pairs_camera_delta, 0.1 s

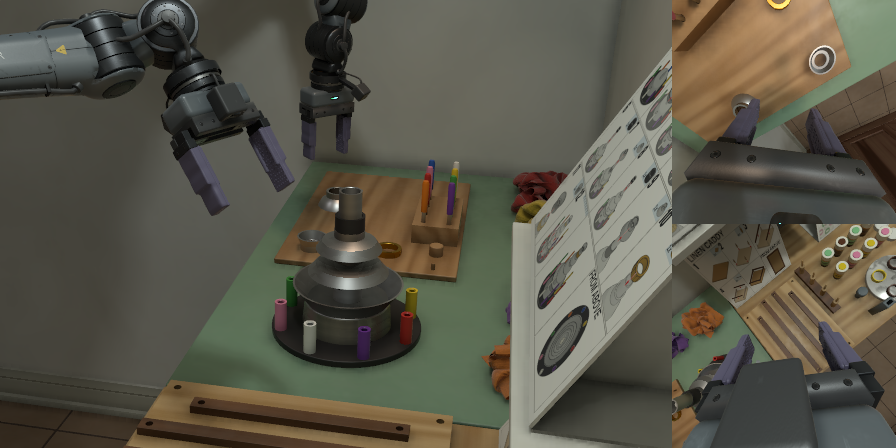R -99 -40 1016, 47 88 -8, -65 28 -70, 94. L -20 -146 1719, -3 92 39, -82 20 -53, 66. Camera 1561, 2 -92 -39

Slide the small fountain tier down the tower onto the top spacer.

R: position x=+0 y=+0 z=+0 rotation rx=-0.1 ry=+0.0 rz=+0.0 | L: position x=+9 y=+5 z=+61 rotation rx=+0.0 ry=+0.1 rz=-0.3
